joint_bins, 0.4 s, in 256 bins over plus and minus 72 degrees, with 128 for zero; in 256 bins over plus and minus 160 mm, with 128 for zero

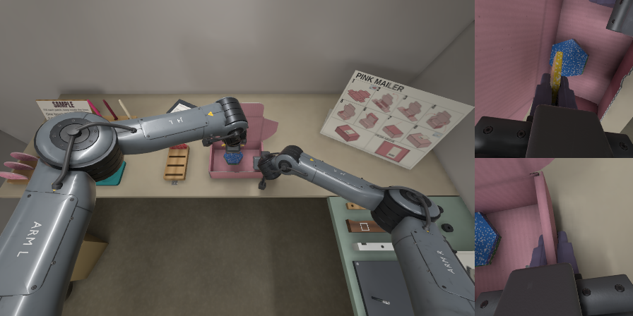R joints 60 28 -85 85 -46 -49 122, 603 -110 28, 57 1 -82, 1 -100 0, 13. L joints 94 6 -112 74 -63 -11 69, 614 16 139, 37 0 -93, -93 -1 -37, 12. Torso joints 618. Base. Head 0 62. Camera 224 0 753, 47 0 -88, 0 -100 0

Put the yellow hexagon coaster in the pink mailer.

128 128 128 128 128 128 128 18 120 123 124 111 136 129 119 0 128 128 128 128 128 128
